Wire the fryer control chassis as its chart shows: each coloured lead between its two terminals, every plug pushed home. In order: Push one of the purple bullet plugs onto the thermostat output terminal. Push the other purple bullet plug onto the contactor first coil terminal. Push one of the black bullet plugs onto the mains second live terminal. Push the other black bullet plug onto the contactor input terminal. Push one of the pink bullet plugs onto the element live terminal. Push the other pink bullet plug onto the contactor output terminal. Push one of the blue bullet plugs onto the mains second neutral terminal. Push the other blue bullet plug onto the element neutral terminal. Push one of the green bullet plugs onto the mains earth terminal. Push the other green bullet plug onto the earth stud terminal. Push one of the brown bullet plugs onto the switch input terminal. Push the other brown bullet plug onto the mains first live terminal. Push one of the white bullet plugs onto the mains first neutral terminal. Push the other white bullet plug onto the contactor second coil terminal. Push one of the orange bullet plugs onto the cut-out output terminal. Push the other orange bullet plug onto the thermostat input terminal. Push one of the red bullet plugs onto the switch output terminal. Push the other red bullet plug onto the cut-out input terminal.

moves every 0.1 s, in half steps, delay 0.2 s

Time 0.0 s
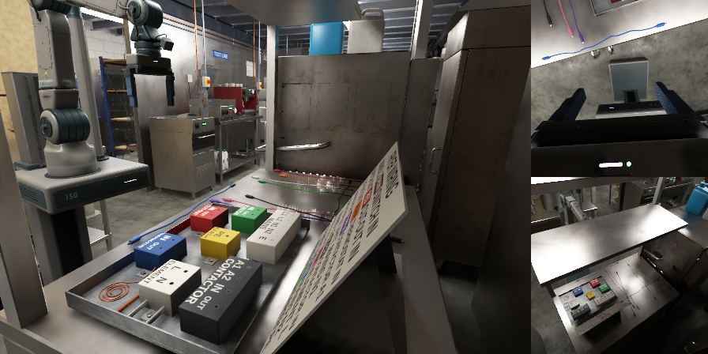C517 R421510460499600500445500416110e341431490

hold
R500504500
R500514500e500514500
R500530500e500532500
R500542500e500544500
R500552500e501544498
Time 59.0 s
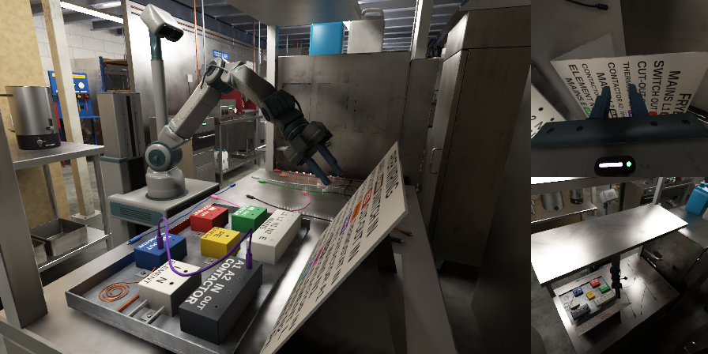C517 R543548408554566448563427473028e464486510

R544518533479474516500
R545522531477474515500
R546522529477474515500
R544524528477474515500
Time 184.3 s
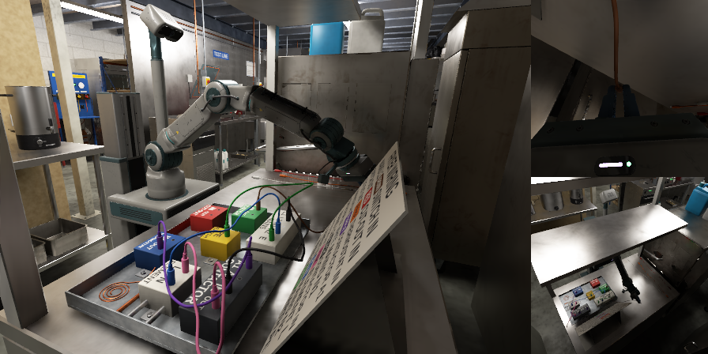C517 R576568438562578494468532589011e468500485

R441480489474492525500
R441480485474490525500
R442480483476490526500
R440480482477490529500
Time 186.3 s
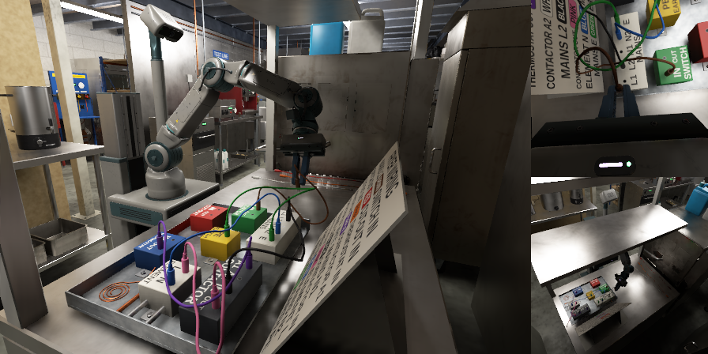C517 R520560424481583448409506542011e464486506

R495530488498498508500
R499516497
hold
hold
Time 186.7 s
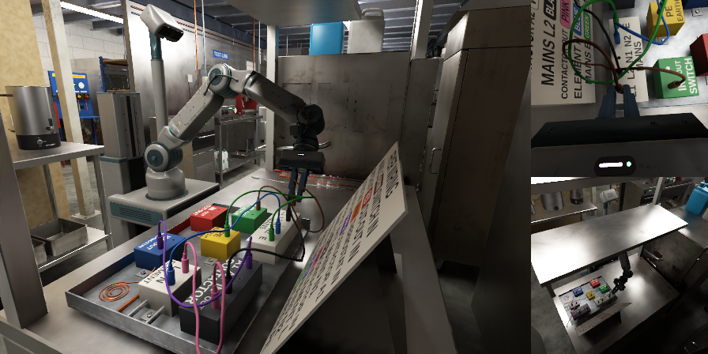C517 R519567420477581446408500540011e467490504

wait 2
R499512502
R499522502
R499524502
R500520500
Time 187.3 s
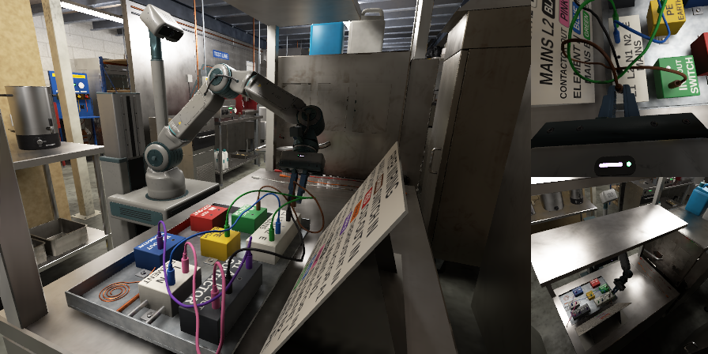C517 R519568421477581447408500540011e468491505

R500528500
R501536498
R501534498
hold
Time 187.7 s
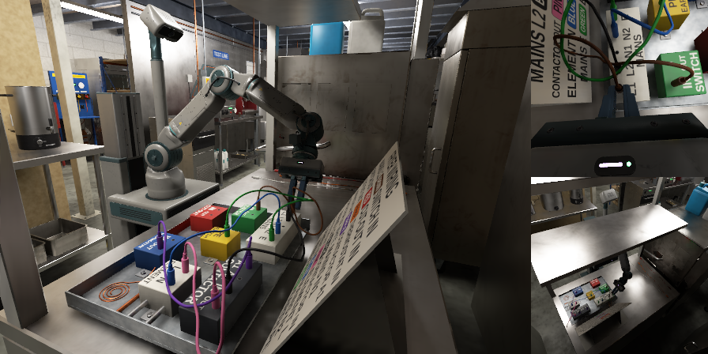C517 R519573421477581446409501540011e469492505

hold
R501508498
R501498498
R501496498
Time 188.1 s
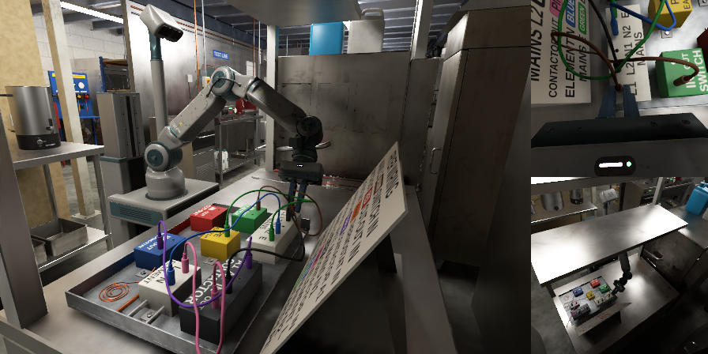C517 R519573421476580445408500540011e470492505

hold
hold
R500498500
R500500500500500500510
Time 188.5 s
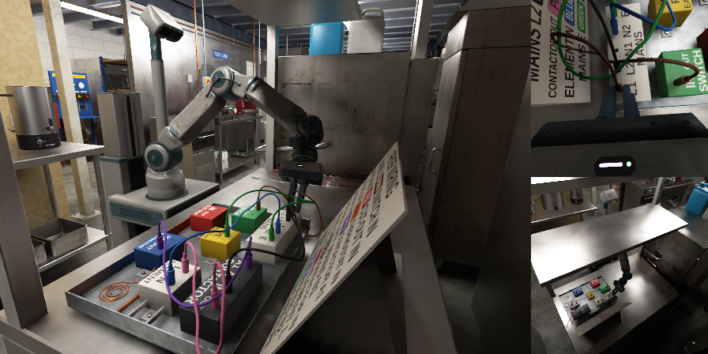C517 R519573421477581447409500540011e469492504

R500502500
R501500503
R505482513
R508462524
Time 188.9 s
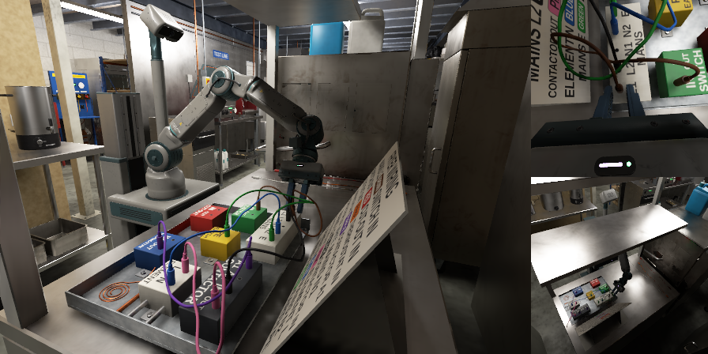C517 R519573421476581447409500540021e469492504

R510448538504496506500
R508446548509492513500
R503458562515486520500
R495478569519482525500
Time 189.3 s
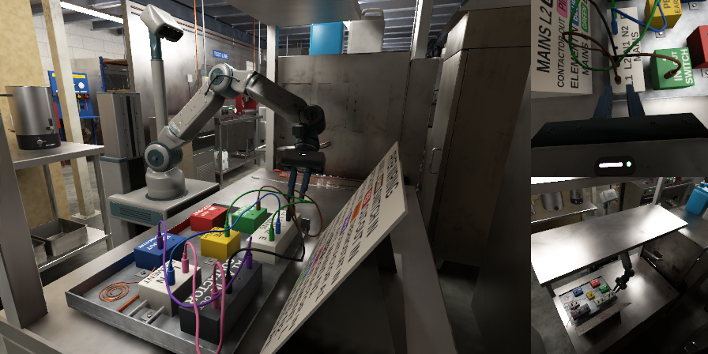C517 R521564428475582449407495538021e467489508

R492492572520482528500
R489498573523482527500
R488504574524482525500
R487508573524482525500
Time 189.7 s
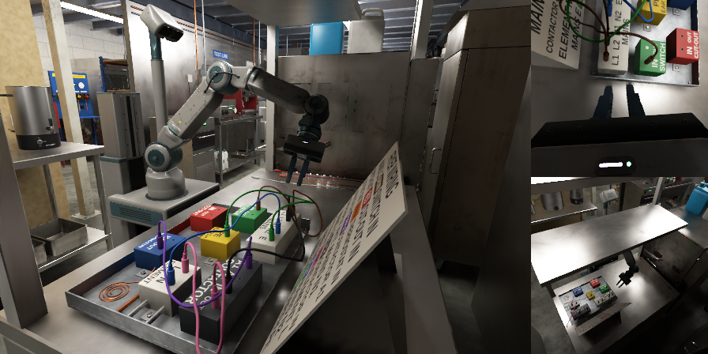C517 R519560446465584458407471520021e466487511

R487510573524482525500
R487510573524482523507
R486510575525482521500
R486510575527482522500
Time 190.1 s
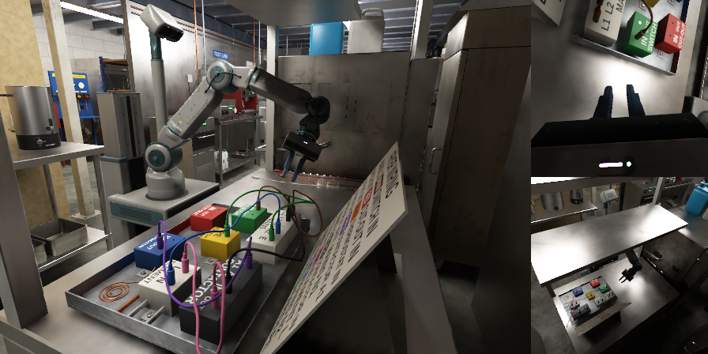C517 R517562459456583466411455503027e465486513

R485512577528482520500
R484514579528484520500
R484512579529484518500
R486512580530482517500
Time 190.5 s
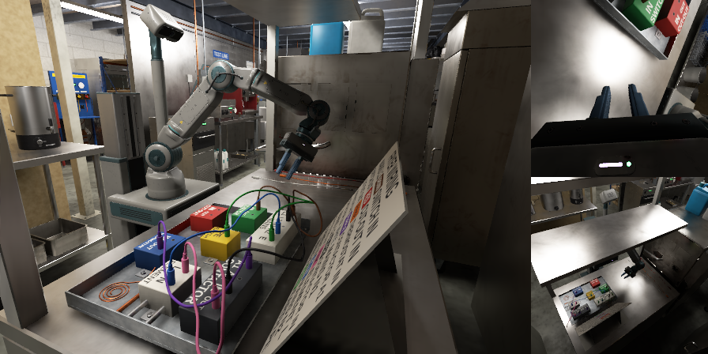C517 R514564476448582476419444482028e465486516

R485510582530482517500
R484510583530482517500
R485510582532484516500
R484510579533484514500
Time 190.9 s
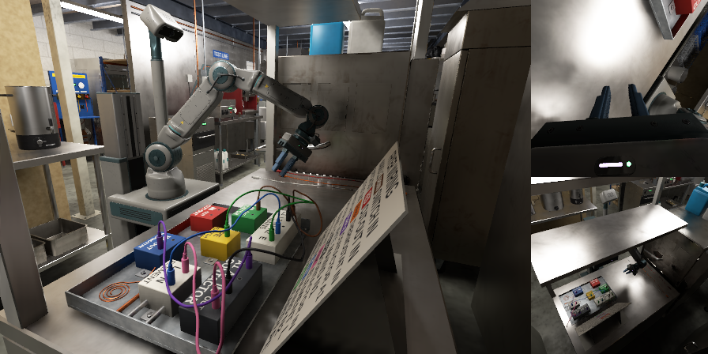C517 R510567496440579488432441456028e466486518

R485508577531484513500
R487508578532484511500
R487508576534486512500
R486510575535486510500
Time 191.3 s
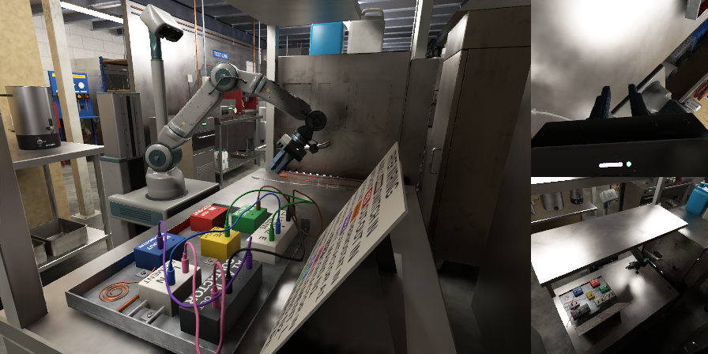C517 R507569512433575499444449435028e466487519

R487510573535486510500
R485510573533486509500
R485512573534486508500
R485512573537488507500
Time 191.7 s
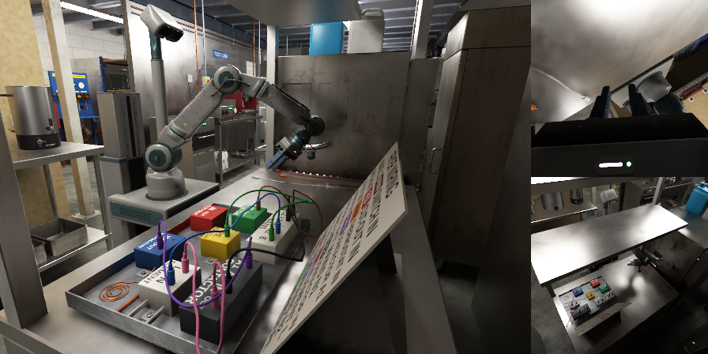C517 R505571526428569508453461421028e468488520

R485516573538488505500
R482520569536488504500
R479524566534490503500
R478526558531492504500
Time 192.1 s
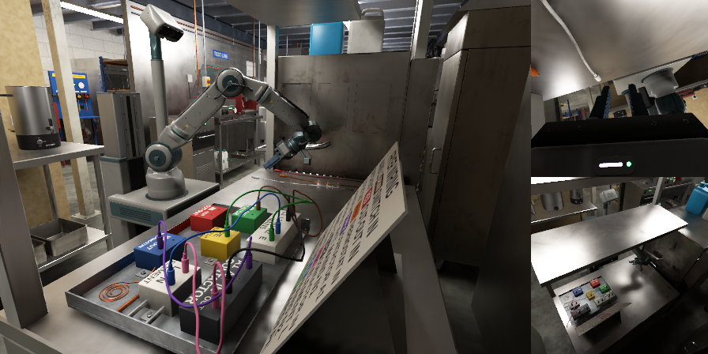C517 R501574541425563519463483409028e471491521

R481526540523494502500
R485522522515496501500e508508488
R491512509509498500500
hold
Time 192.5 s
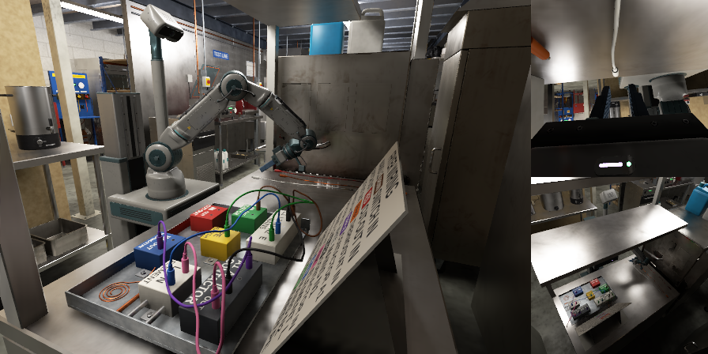C517 R497579551422558526468498405028e473493520

hold
hold
R487512505500504500494
R473524509500506500500
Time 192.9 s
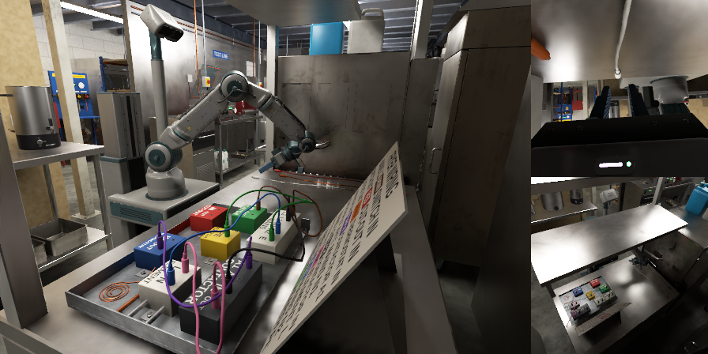C517 R497580551422557526468500405028e473493519

R472528511
R478528509501502498500
R486528506
R489522504500502500500
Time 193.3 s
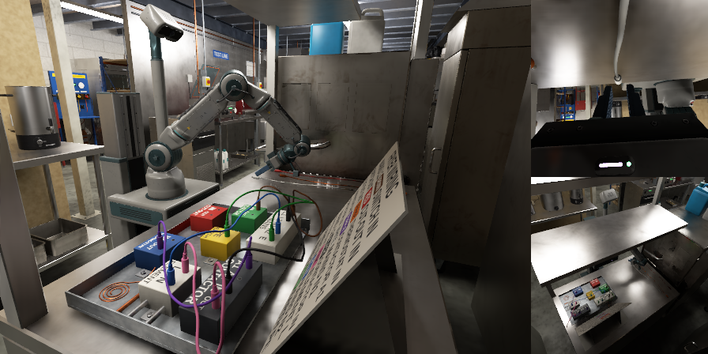C517 R491586553423557529465500406022e473493519

R495514502
hold
R498506499498500499478
hold
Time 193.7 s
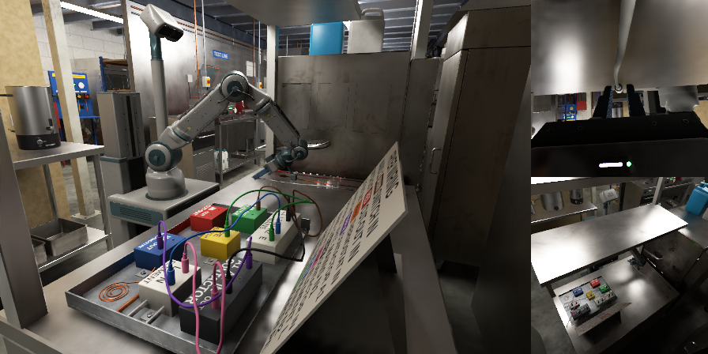C517 R491588553423557529464500407021e474493519

hold
R499504502501500498500
hold
hold
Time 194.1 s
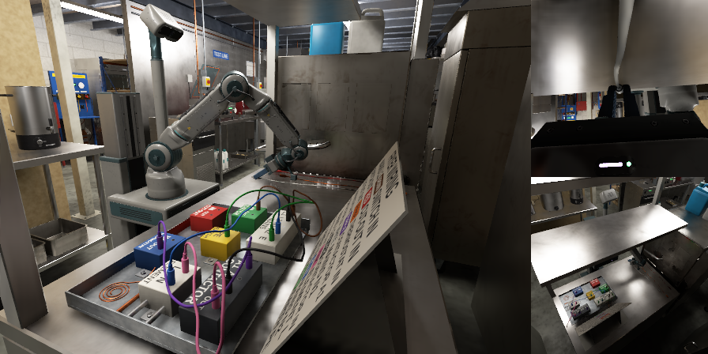C517 R491588553423557529464500407011e474493519

hold
R501482498499500497500
R503460488498500495500
R508448457495500488500
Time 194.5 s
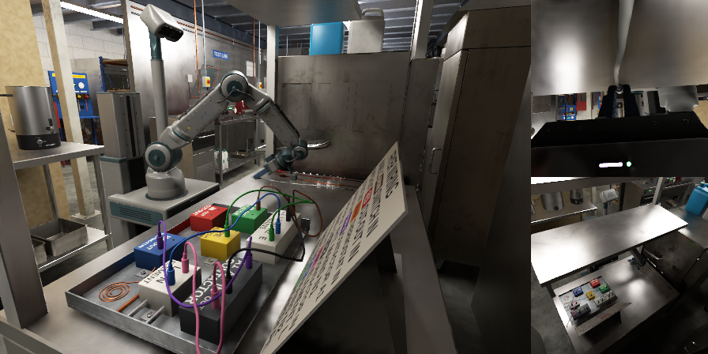C517 R491585553424558529464500407011e473492519

R514452425491500482500
R515456405489500477500
R510460398490500475500
R506460396488500474500
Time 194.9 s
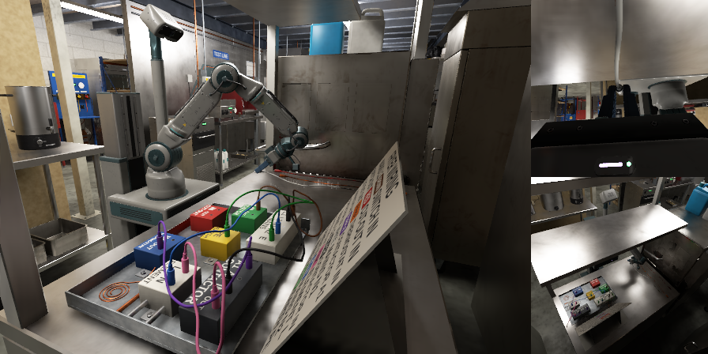C517 R493576537433570525464499407011e463483516

R506458396488500474500
R505456398489500472500
R504458395487500472500
R507460394487500472500
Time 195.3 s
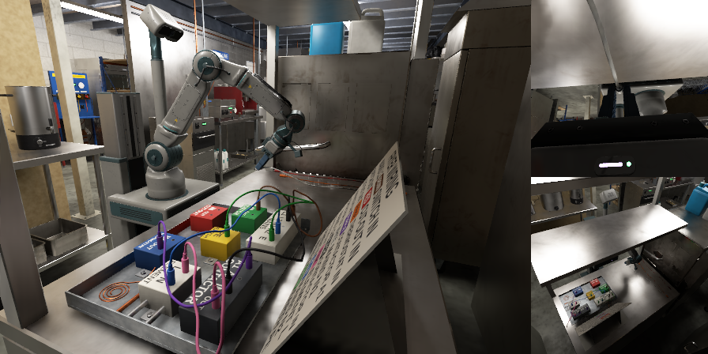C517 R494568518447582520463499407011e449475512

R510462393487500472500
R512466393486500473500
R515470392486500473500
R518474391488500474500
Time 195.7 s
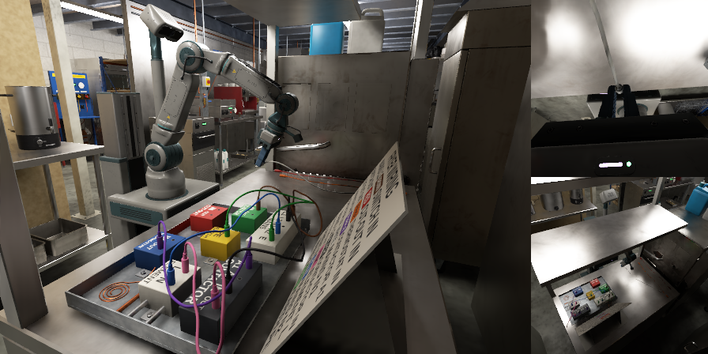C517 R496560495465593512463498407011e439470511

R519476392490500475500
R518476391490500475500
R518474391490500475500
R515472392490500475500
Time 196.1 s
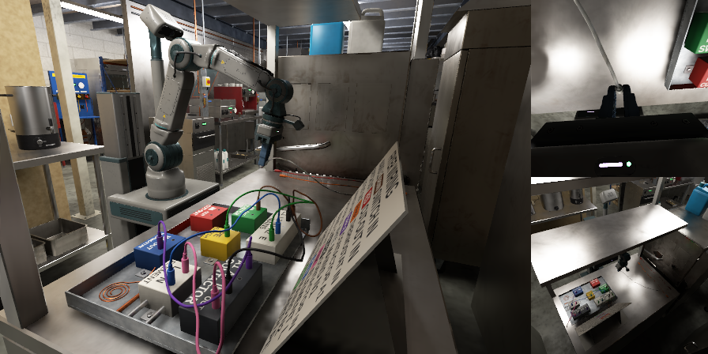C517 R500555472483598505462498407011e435469507

R513470391490502475500
R509466391488502474500
R506464392488500474500
R502462394489500472500
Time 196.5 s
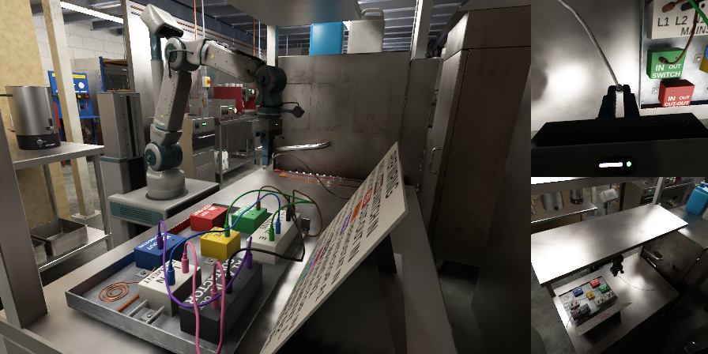C517 R502547446503600496461498408011e433470502

R501464394488500470500
R499472393487500467500
R502486394485502466500
R511516403486502464500
